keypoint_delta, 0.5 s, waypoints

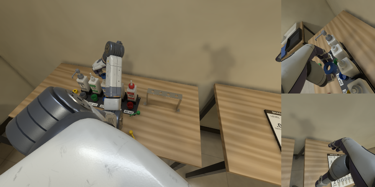R 417 201 321, 0 100 0, 69 0 72, 96, tips 15 -12 123, 21 106 124, 4 106 125, -13 107 122, -28 104 102. L -221 519 545, -2 100 0, 97 2 -26, 30, tips 15 -23 124, 24 -67 126, 6 -68 125, -11 -42 56, -22 -42 51. Base. Head 44 52. Camera 774, 0 79 61, 100 0 0

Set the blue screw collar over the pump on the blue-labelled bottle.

R499500500 L487507527486499508512499492t503472491i498515496m500513495r500500500l501501501 B500500500
